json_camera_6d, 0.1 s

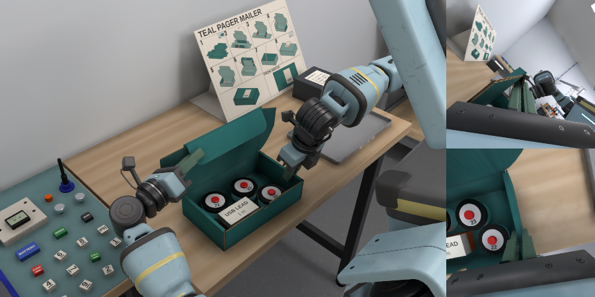R 170 66 1154, -17 64 75, 76 -40 52, 9. L -58 14 1008, 64 -61 47, 53 -9 -84, 2. Base. Camera 824, 1 -79 -62
{"right": {"position": [0.170, 0.066, 1.154], "rotation": [-0.629, -0.658, 0.414, 0.758, -0.400, 0.515], "gripper": 0.009}, "left": {"position": [-0.058, 0.014, 1.008], "rotation": [-0.555, -0.789, -0.265, 0.534, -0.093, -0.841], "gripper": 0.002}, "base": [0.000, 0.000, 0.000]}

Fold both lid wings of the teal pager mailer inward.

{"right": {"position": [0.170, 0.068, 1.155], "rotation": [-0.627, -0.659, 0.415, 0.760, -0.403, 0.510], "gripper": 0.000}, "left": {"position": [-0.059, 0.018, 1.011], "rotation": [-0.584, -0.781, -0.222, 0.517, -0.147, -0.843], "gripper": 0.000}, "base": [0.000, 0.000, 0.000]}
